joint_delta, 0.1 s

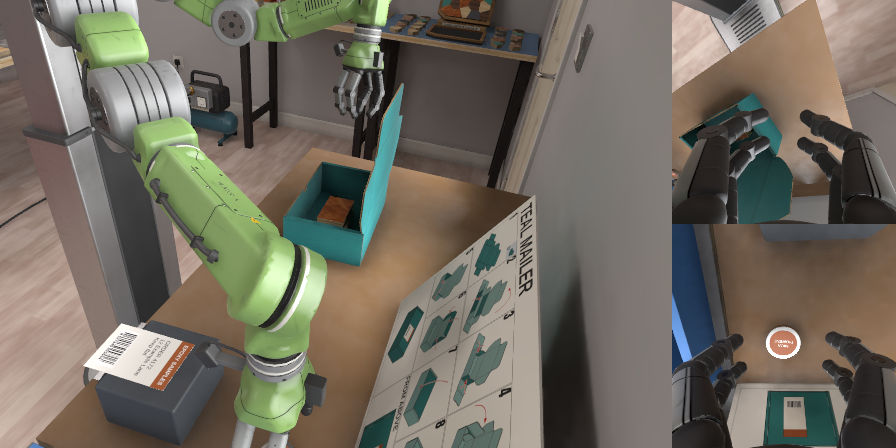R joints 32 51 -4 39 147 104 22, 571 -509 51, -1 0 -100, -5 100 0, 92, tips 19 -53 147, 18 55 147, -18 55 147, -18 -54 147. L joints 13 -33 82 63 129 152 -10, 430 228 170, 1 -20 -98, 47 87 -17, 34, tips 18 25 146, 18 -25 147, -18 -24 147, -18 25 146. Torso joints 829. Base. Camera 709 -793 593, -23 78 -58, 94 33 6

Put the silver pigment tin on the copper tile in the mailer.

R500557449413549388550482t500508500i500488500m500488500r500512500 L500500500500500500500499t500501501i500500500m500500500r500501500 B500500500
